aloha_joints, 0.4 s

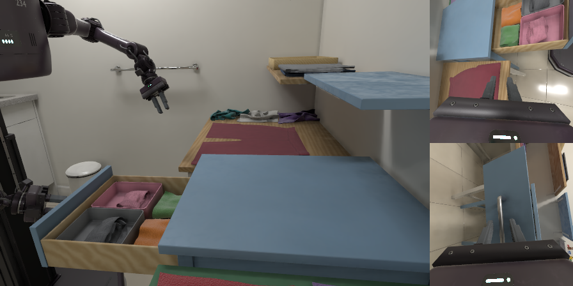R joints -13 27 -89 73 64 12 -47, 196 -36 53, 83 44 -34, 38 0 92, 36. L joints 92 101 -117 122 -35 4 9, 412 325 298, 45 -42 -79, -87 0 -50, 24. Torso joints 793. Base. Camera 775 -691 510, -14 93 -33, 99 14 -4
[1.609, 1.771, -2.035, 2.128, -0.609, 0.069, 0.155, 0.22, -0.234, 0.474, -1.552, 1.281, 1.113, 0.211, -0.819, 0.33, 0.793, 0.000, 0.000, 0.000]

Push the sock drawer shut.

[1.609, 1.771, -2.035, 2.128, -0.609, 0.069, 0.155, 0.22, -0.234, 0.476, -1.552, 1.284, 1.112, 0.209, -0.820, 0.24, 0.793, 0.000, 0.000, 0.000]
